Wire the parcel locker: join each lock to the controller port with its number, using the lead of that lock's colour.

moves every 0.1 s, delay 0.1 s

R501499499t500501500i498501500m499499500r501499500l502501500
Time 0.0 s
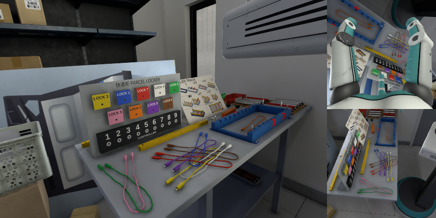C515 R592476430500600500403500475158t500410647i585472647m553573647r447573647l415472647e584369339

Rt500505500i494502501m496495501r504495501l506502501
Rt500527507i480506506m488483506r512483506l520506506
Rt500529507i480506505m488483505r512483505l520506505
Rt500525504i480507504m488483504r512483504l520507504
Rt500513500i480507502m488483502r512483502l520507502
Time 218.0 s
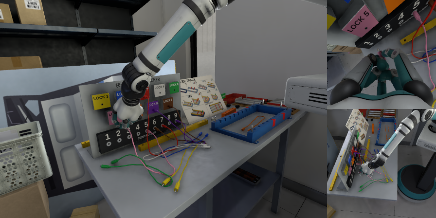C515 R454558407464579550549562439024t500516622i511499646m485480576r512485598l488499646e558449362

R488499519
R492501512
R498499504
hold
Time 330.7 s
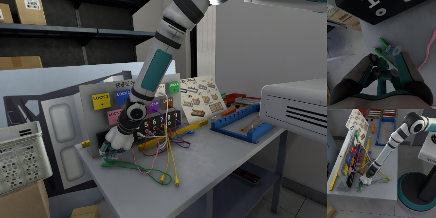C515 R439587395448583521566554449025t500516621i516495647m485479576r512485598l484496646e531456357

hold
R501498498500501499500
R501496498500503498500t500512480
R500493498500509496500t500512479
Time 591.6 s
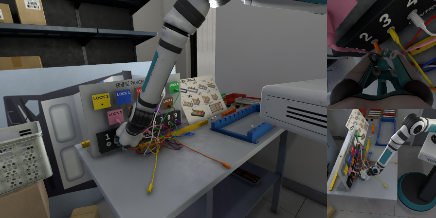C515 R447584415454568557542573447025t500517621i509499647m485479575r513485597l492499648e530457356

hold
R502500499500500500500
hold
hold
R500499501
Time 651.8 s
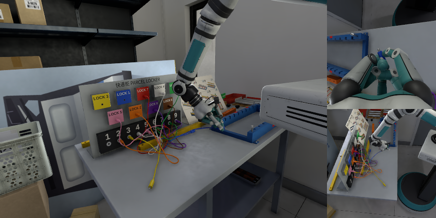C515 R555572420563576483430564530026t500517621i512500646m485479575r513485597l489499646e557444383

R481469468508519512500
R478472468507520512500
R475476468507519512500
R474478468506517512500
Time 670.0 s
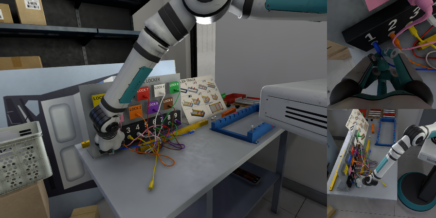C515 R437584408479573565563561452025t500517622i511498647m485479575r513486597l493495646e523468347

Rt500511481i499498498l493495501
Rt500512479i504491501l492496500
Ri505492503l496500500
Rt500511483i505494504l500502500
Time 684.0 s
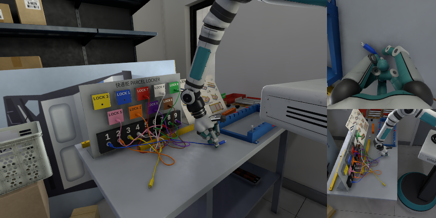C515 R549594422540591494410541514025t500517622i516494647m485479575r512486597l484493646e556449386

Rt500511481i504498501l485494506
Rt500511480i499501499l489499504
Ri496503499l494504503
Rt500511483l496506502
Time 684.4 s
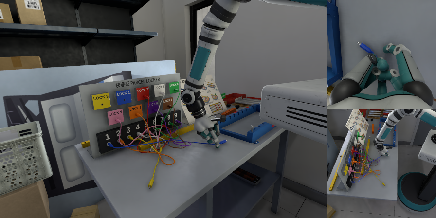C515 R549594422541591494410541514025t500517621i519493647m485479575r512486597l480490649e556449386

hold
Ri498501500
Rl495505502
Rt500511481
Rt500511480l495505502
hold
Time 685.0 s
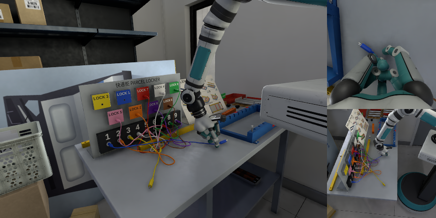C515 R549594422541591494410541514025t500517621i515495647m485479575r512486597l481492649e556449386

Rt500511483
hold
Rl495506502
hold
Rt500511481
Rt500511480
hold
Rt500511483l495506502
hold
hold
hold
Rt500511481
Rt500511480
Rl495506502
Rt500511483
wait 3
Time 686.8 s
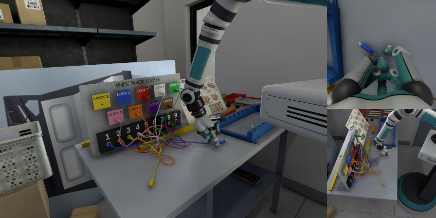C515 R549594422541591494410541514025t500517622i515495647m485479575r512486597l483492651e556449386

Rt500511481
Rt500511480l495506502
R503496500500498498500
R506488501500494495500t500511483
R509486503500488489500
R513490504500483482500l498501501
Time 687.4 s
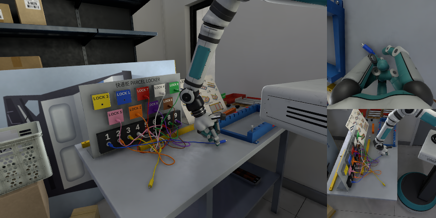C515 R550591423545589496411545510025t500517621i515495647m485479575r512486597l479498652e556448385

R516499505500481478500
R516508506501481477500t500511481
R513514504501486482500t500511480
R508516502500493491500
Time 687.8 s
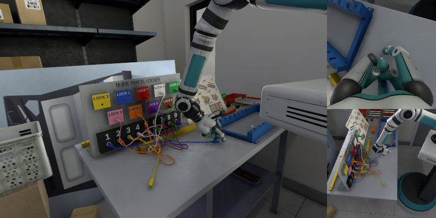C515 R557590426569572513429570489025t500517622i515495647m485479575r512486597l477499653e549456383

R505511500500497497500t500511483
R503505499
hold
hold
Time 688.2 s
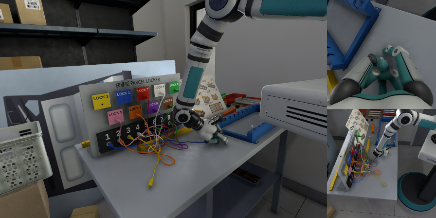C515 R559594427574565518437576485025t500517622i515495647m485479575r512486597l478495653e546462384

R499493500t500511481
R496485501500502501500t500511480
R489482504501508502500l499503500
R482483506501513503500t500511483
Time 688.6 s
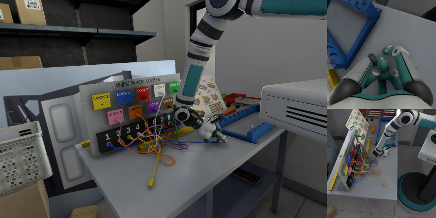C515 R557591427574566517436576486025t500517621i515495647m485479575r512486597l477499653e546460383

R478486507500516503500
R477489508499517503500
R480492507499513504500
R484494505499507503500t500511481
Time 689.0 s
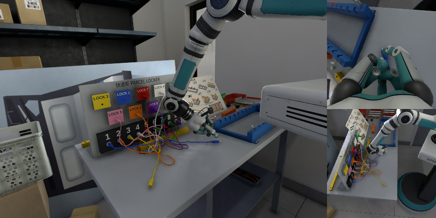C515 R548586430573568501432573501025t500517622i515495647m485479575r512486597l477500653e547462385

R492497502499503502500t500511480
R498499500500501501500
Rt500511483
hold
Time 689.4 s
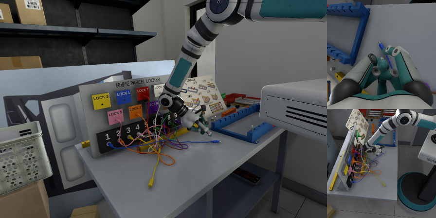C515 R543585431571571495430571505025t500517621i515495647m485479575r512486597l477500653e547464385

Rt500508488l493492500
Rt500511482l498492500
Rt500511481l501494499
Rt500512479l506499497
Rl506501497
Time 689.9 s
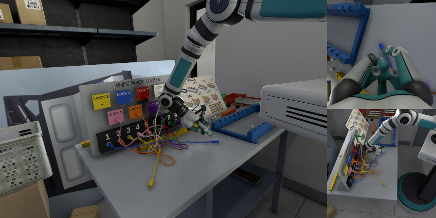C515 R543585431571571495429571505025t500517621i515495647m485479575r512486597l475493653e547464385

Rt500511483l505501497
Rl505501496
Rl505501497
Rl503501498
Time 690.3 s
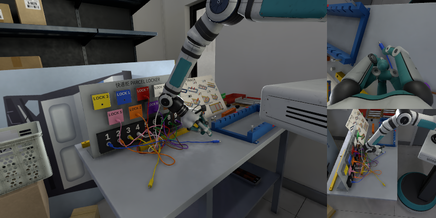C515 R543585431571571495429571505025t500517622i515495647m485479575r512486597l483494648e547464385

Rt500511481
Rt500511479
Rt500511480
Rt500511483
R503501499500499499500
R513510498500495496500
R523521496500492494500t500511482
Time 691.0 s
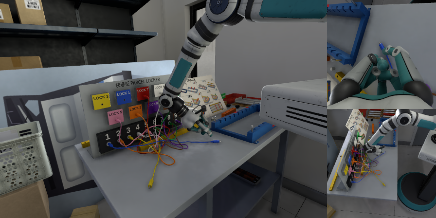C515 R544585431572570497430572504025t500517622i515495647m485479575r512486597l484495647e547464385

R521524496500494495500t500511481
R512519498t500511480
R506511499
R502503499t500511483
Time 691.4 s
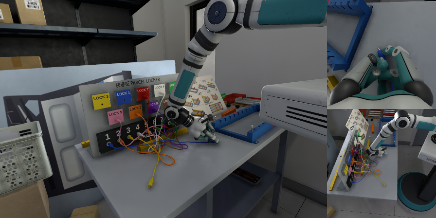C515 R551595430576565502435576499025t500517620i515495647m485479575r512486597l484495647e546470387

hold
Rt500511483
Ri496501499l502501499
Rt500511481i485504493l514505493
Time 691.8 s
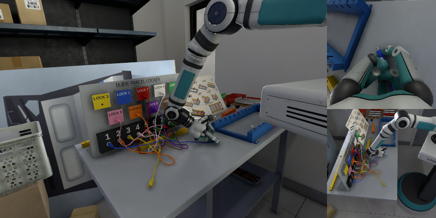C515 R551595430575566502434575499025t500517621i515495647m485479575r512486597l484495647e546470387

Rt500511480
Ri485505490l514504492
Rt500511483i483504489l516503491
hold
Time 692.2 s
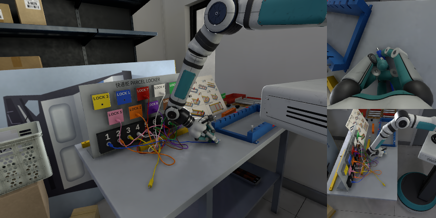C515 R552595430575566502434576499025t500517620i511498645m485479575r512485597l487498646e546470387

hold
Rt500511482i484504490
Rt500511481
Rt500511480
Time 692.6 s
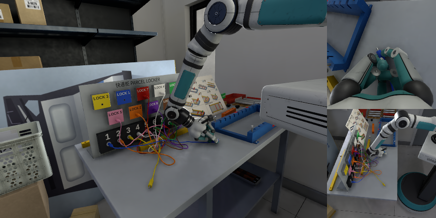C515 R551595430575566502434576499025t500517621i511497645m485479574r512485596l487497646e546470387

hold
hold
hold
hold
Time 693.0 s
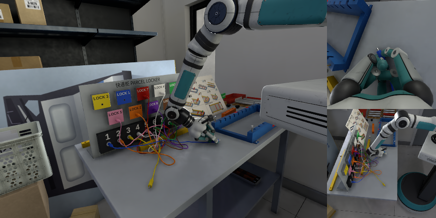C515 R551595430576565502435576499025t500517620i511498645m485479574r512485597l487498646e546470387

hold
hold
hold
hold
hold
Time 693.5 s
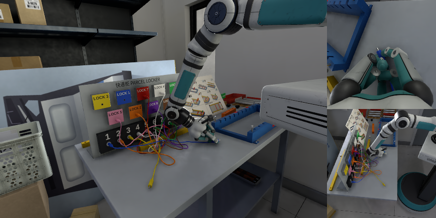C515 R551595430576565502435576499025t500517620i511498645m485479574r512485596l488498646e546471387

hold
hold
hold
hold
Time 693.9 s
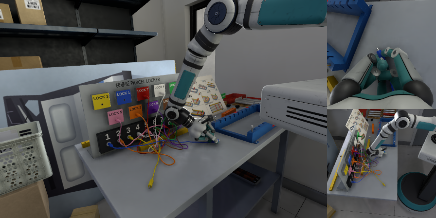C515 R551595430576565502435576499025t500517620i511498645m485479574r512485596l488498646e546471387

hold
hold
R501488498
R499475497500501501500
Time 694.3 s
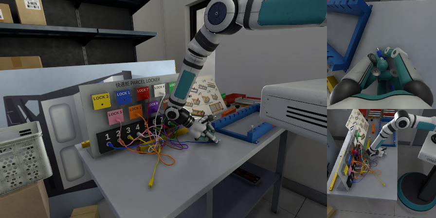C515 R552595430576565502435576499025t500517620i511498645m485479574r512485596l488498646e546471387

R497465492501505503500
R496461485503510504500
R495463477504514505500
R493467472504518506500
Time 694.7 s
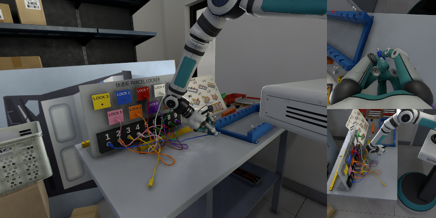C515 R550582427573568498432573506025t500516621i511499645m485479574r512485596l487499646e548457384

R490471470504520506500
R487473469503522507500
R484474468503524507500
R482475469503524507500
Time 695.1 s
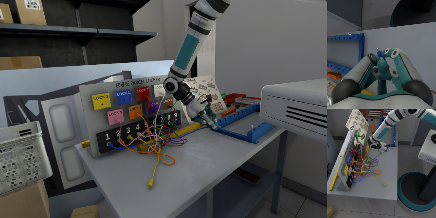C515 R546569413563576482430565530025t500517620i510499645m485479574r512485597l487499646e553443378

R480476470502523506500
R478477471501523506500
R476478472500520506500
R474479472500517505500
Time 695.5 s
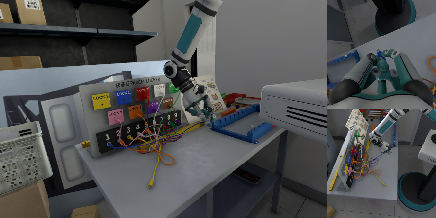C515 R536559399546582466439557556025t500516621i510499645m485479574r512485596l487499646e558432372

R471482473500512504500
R469484475499510504500
R467487478498513503500
R466489481497518503500
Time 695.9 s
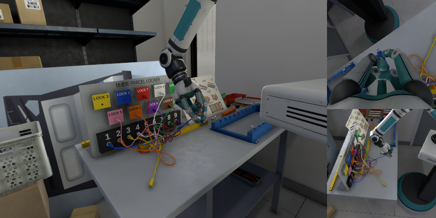C515 R523551387533585458448553567025t500517620i510500645m485479574r512485597l487499646e559427366

R467492485496522502500
R470494487494524500500
R471496489492525499500
R471497491491525499500
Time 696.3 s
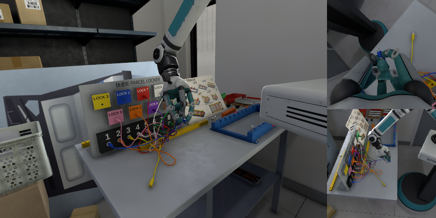C515 R508547379517582445471557577025t500517620i510500645m485479574r512485596l487499646e557428365

R470499491491524499500
R467499491490523498500
R463499492490520498500
R461499493492517500500
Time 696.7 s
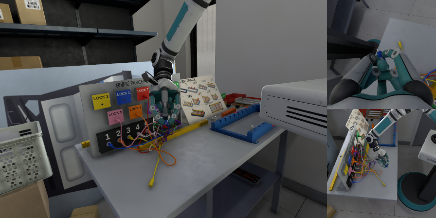C515 R491546374495572431504569572025t500517621i510500645m485479574r512485596l487499646e553434369

R462499494493517504500
R464499495493520507500
R468499497493523507500
R472500498492524506500
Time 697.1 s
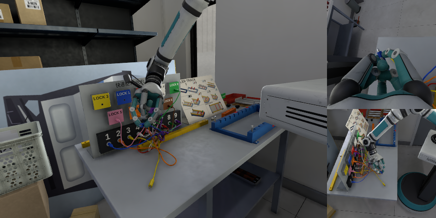C515 R475546372475564427517577562025t500517620i510500645m485479574r512485596l487500646e550437370

R473500500492524505500
R473500501493524504500
R470499505493525504500
R470496510494524503500
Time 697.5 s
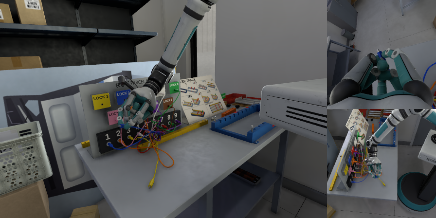C515 R461546371446553434531585543025t500516621i510501645m485479574r512485596l487500646e550438369

R479492519499523500500
R490487525503522496500
R502486524504522492500
R510487521504523489500
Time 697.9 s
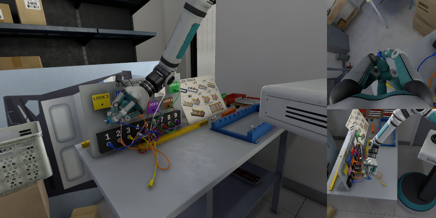C515 R451543380427551455544586527025t500517620i510500645m485479574r512485596l487501646e551434367

R513489518504524489500
R514490516503524489500
R514491515503524489500
R513491515504524490500
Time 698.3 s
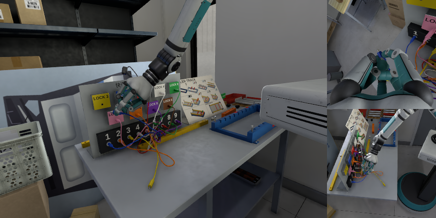C515 R455539389425565484564576511025t500516621i510500645m485479574r512485596l487501646e558423359

R513492515504524491500
R512492515504524492500
R511493517505525493500
R511495517505525494500
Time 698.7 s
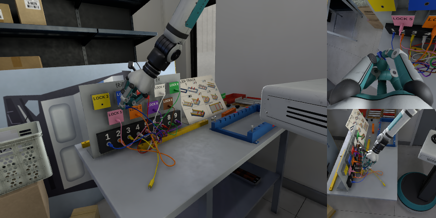C515 R459536397434574514573567489025t500517620i510500645m485479574r512485596l487501646e562417352

R510497516504523495500
R508499517504522496500
R504501518505522497500
R500501520505521497500
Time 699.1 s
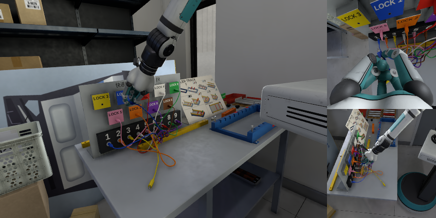C515 R463535406449577539570563466025t500517620i510500645m485479574r512485596l487501646e561417348

R496502522505520498500
R493502524505519500500
R491501522504513500500
R492501518502506500500
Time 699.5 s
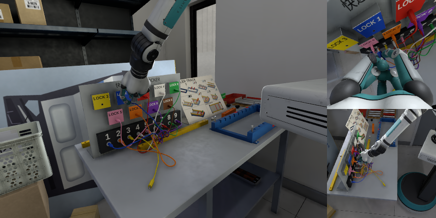C515 R460537418467574559557565450025t500517621i510500645m485479574r512485596l487500646e551425350

R496500510
hold
hold
hold
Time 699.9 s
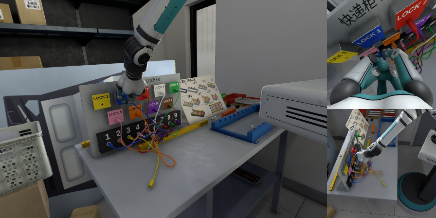C515 R458538422469574560555566449025t500517620i510500645m485479574r512485596l487500646e550426351

R498498504499500499500
R495498508498501498500
R495499509497501498500
R495499508497500498500
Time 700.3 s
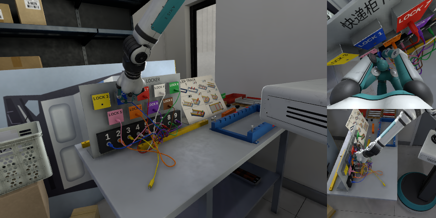C515 R457537423470575559556564448025t500516621i510500645m485479574r512485596l487500646e549428352

R496498507498499499500
R498498504
R498497503
R498497503
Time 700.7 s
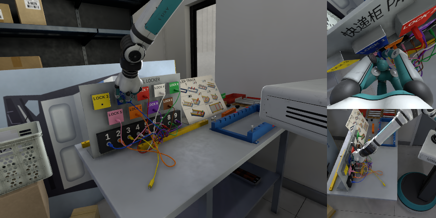C515 R455538427472577557558561446025t500517620i510500645m485479574r512485596l487501646e547430354

hold
hold
hold
hold
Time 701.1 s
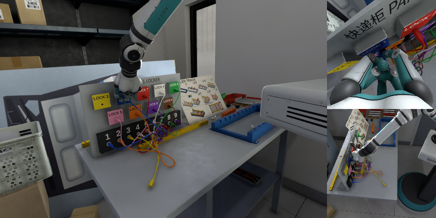C515 R454537427472577557558561446025t500516621i510501645m485479574r512485596l487502645e547430354

R501499502
R501498503
R500498503
R499497503
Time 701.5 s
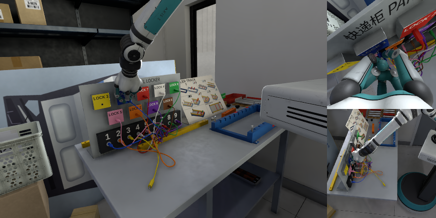C515 R454537428472577557558561446025t500517620i510502645m485479574r512485596l487503645e547430354

R498498501
R496498499
R496500499
R498500501
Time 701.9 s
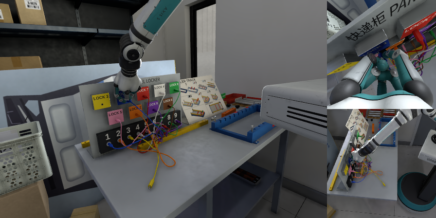C515 R453537427472577557558561446025t500517620i511504644m485479574r512485596l488504645e547431354

R499498503
R500496505
R500498504
R500500503
